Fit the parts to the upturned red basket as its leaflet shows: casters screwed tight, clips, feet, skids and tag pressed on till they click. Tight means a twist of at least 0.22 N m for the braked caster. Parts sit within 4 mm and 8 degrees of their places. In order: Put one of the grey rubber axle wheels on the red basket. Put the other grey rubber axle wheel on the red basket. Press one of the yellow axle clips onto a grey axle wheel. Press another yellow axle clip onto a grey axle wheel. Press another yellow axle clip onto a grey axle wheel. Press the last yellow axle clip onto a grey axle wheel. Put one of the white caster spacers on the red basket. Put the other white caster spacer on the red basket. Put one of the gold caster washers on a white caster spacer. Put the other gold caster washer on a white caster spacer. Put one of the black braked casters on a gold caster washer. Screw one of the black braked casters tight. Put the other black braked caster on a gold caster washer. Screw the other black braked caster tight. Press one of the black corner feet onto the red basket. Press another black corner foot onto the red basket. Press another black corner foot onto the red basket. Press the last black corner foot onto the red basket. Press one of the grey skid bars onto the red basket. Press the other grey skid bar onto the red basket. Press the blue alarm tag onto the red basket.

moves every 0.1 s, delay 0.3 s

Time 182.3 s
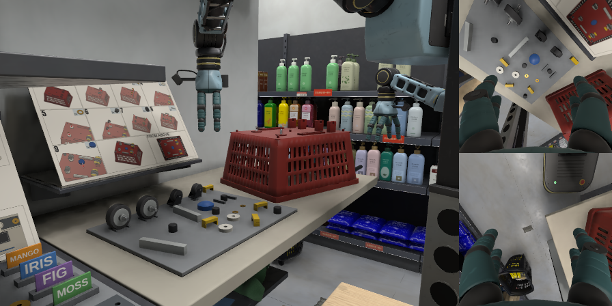C510 R643543567500600500414500448112t519434631i519566631m481566631r481434631e682511506 L484522467500600500496500600112t519566631i519434631m481434631r481566631e507435401

R501524499e500525500 L501524499e500525500
R502525499e500525500 L501524500e500525500
R502524500e500525500 L501524500e500525500
R501525500e500525500 L501524500e500525500
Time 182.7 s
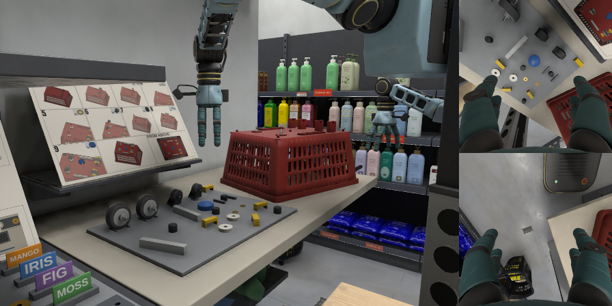C510 R643551567500600500414500448112t519434631i519566631m481566631r481434631e682520506 L484531467500600500496500600112t519566631i519434631m481434631r481566631e507443401

R501524500e500525500 L502523499e500525500
R501522499e500525501 L502521499e501524499
R501516499e499524502 L501516499e502521498
R501510499e499516502 L501509500e501514499
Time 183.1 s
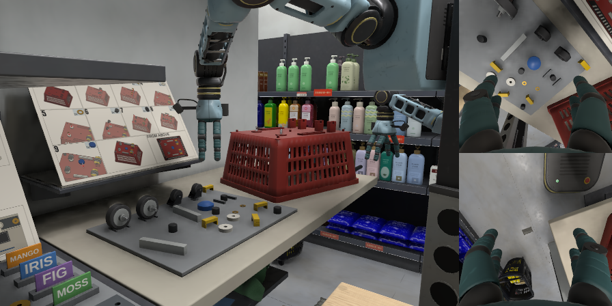C510 R643560567500600500414500448112t519434631i519566631m481566631r481434631e682528506 L484539467500600500496500600112t519566631i519434631m481434631r481566631e507452401

R501504500
hold
hold
L497500495501498500500t500498500i500503500m500503500r500498500
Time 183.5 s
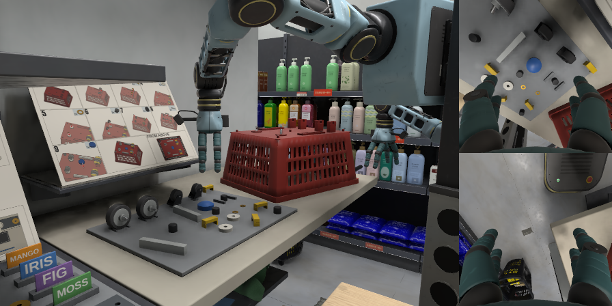C510 R643566567500600500414500449112t519434631i519566631m481566631r481434631e682537506 L484546467500600500496500600112t519566631i519434631m481434631r481566631e507460401

L490500490502496500500t500488500i500512500m500512500r500488500
L479499482504491501500t500488500i500512500m500512500r500488500
L469500475506485501500t500489500i500511500m500511500r500489500
L457500466509477502500t500489500i500511500m500511500r500489500
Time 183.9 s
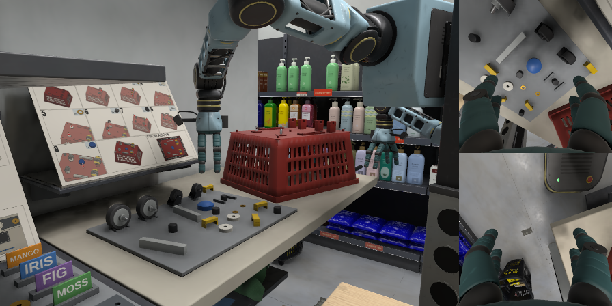C510 R643567567500600500414500448112t519434631i519566631m481566631r481434631e682537506 L483546466500600500495500600112t519565631i519435631m481435631r481565631e507460401

L449502460512471504500t500489500i500511500m500511500r500489500
L445504457513467506500t500489500i500511500m500511500r500489500
L445506456513466508500t500489500i500511500m500511500r500489500
L444507456512466509500t500489500i500511500m500511500r500489500e504505494
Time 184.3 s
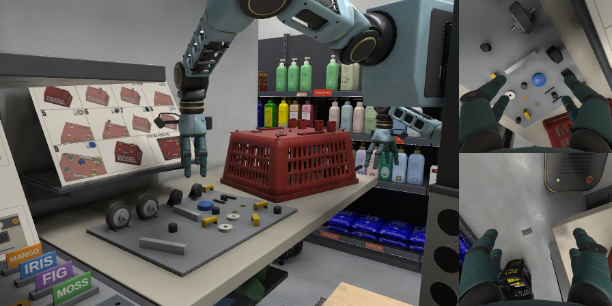C510 R643567567500600500414500448112t519434631i519566631m481566631r481434631e682537506 L471546458499600509475491596084t519550631i519449631m481449631r481551631e510456398

L445508457510467509500t500489500i500511500m500511500r500489500
L450509461508472508500t500488500i500511500m500511500r500489500
L457510467505479507500t500495500i500512500m500512500r500488500
L469509476503488505500t500494500i500505500m500505500r500495500
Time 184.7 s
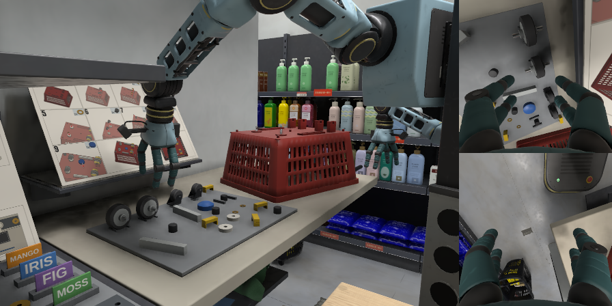C510 R643567567500600500414500448112t519434631i519566631m481566631r481434631e682537506 L451549443485597521441474576058t519536631i519462631m481462631r481539632e513455395

L481508485i500506500m500506500r500494500
L491505493t500492498i500509498m500509498r500491498
Lt500498499i500502499m500502499r500498499
Li500501500m500501500r500499500
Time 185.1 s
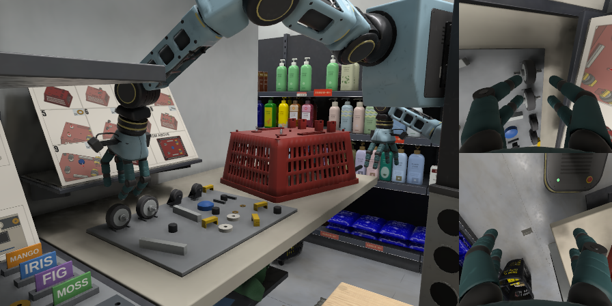C510 R643567567500600500414500448112t519434631i519566631m481566631r481434631e682537506 L436552432474594522427465559039t519527632i519472632m481472632r481528632e511459396

hold
hold
L501504500t500501501
L502510501
L502515501
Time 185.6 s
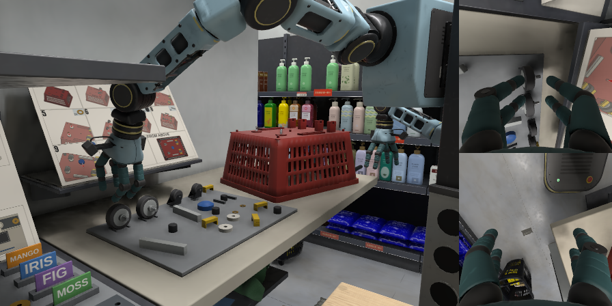C510 R643567567500600500414500448112t519434631i519566631m481566631r481434631e682537506 L434553431473594522427465558032t519524630i519476631m481476631r481525631e510461397

L502518502500501501500
L501518501
L501517500
L501515499
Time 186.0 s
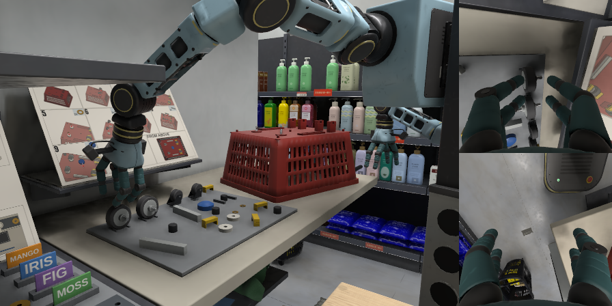C510 R643567567500600500414500448112t519434631i519566631m481566631r481434631e682537506 L434556432473594522427465558034t519525631i519475631m481475631r481525631e509462398

L501512500
L502507500
L502503500
hold
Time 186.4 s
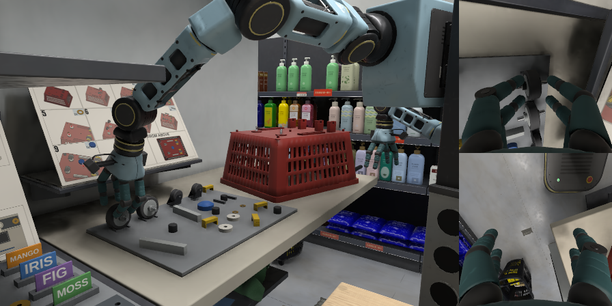C510 R643567567500600500414500448112t519434631i519566631m481566631r481434631e682537506 L434563432472593523427464559034t519525631i519475631m481475631r481525631e507465399

Lt500493500i500507500m500507500r500493500
Lt500495499i500505499m500505499r500495499
Lt500487495i500520493m500520493r500480493
Lt500494500i500506500m500506500r500494500
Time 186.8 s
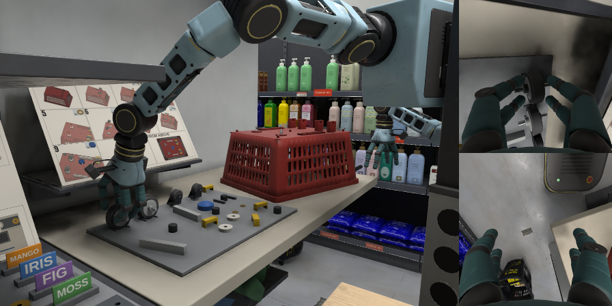C510 R643567567500600500414500448112t519434631i519566631m481566631r481434631e682537506 L434565432472593522427464559034t519525631i519475631m481475631r481525631e507466400

Lt500499501i500498501m500498501r500502501
Lt500492498i500514495m500515495r500486495
Lt500481490i500531483m500531483r500469483
Lt500474485i500540473m500540473r500460473
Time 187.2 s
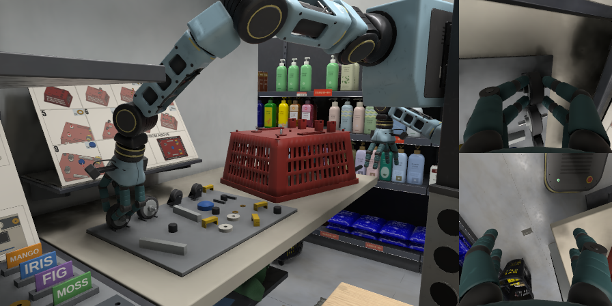C510 R643567567500600500414500448112t519434631i519566631m481566631r481434631e682537506 L434565432472593522427464559018t519517630i519483630m481483630r481517630e507466400

Lr500462474
Lt500477488r500463476
Lt500478488m500539473
hold
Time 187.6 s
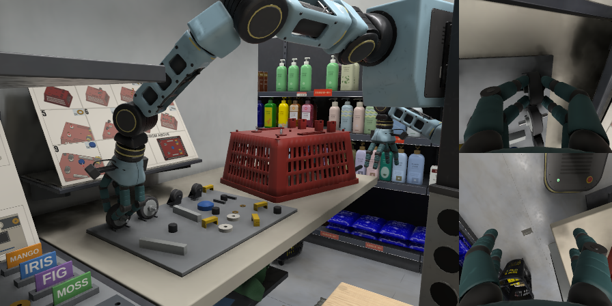C510 R643567567500600500414500448112t519434631i519566631m481566631r481434631e682537506 L435565432472594522427465559014t519514629i519484630m481484630r481515629e507466400

Li500539473
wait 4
L500499501
hold
hold
L501499500
hold
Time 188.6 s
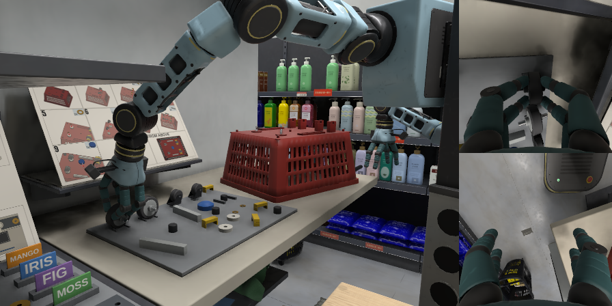C510 R643567567500600500414500448112t519434631i519566631m481566631r481434631e682537506 L434565432472593522427465559014t519514629i519484630m481484630r481514629e507466400

hold
L501492500
L502484501
L508470505500504500500t500479489m500539472r500464477
L516459510499509499500
L528452521499516499500e520478482
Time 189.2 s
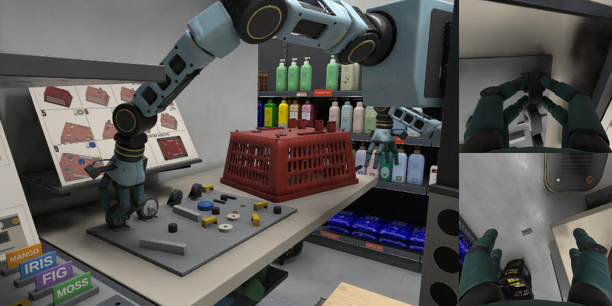C510 R643567567500600500414500448112t519434631i519566631m481566631r481434631e682537506 L434564432472593522427464559014t519514629i519484630m481484630r481514629e507466400

L539451531499523499500
L548455540499529499500
L552460544498532498500
L553465549498535498500
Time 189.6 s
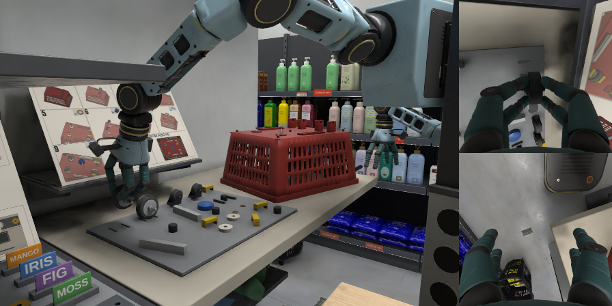C510 R643567567500600500414500448112t519434631i519566631m481566631r481434631e682537506 L439552436475594524433465565014t519514629i519484630m481484630r481514629e511459396

L552469552498537498500
L552472555498539498500
L552475557498540498500e489510507
L552478558498541498500e482516512
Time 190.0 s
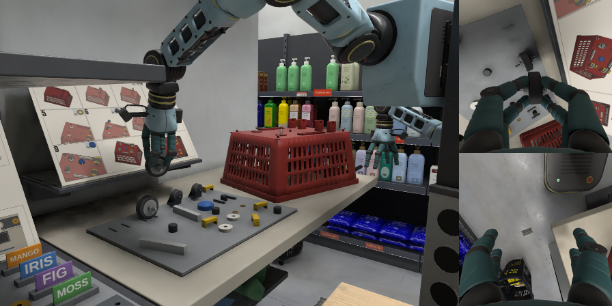C510 R643567567500600500414500449112t519434631i519566631m481566631r481434631e682537506 L456538450485595528460468586014t519514629i519484630m481484630r481514629e518452391

L552479558498541499500e476522518
L553480558498540500500
L553480558498539500500
L553481558498537500500
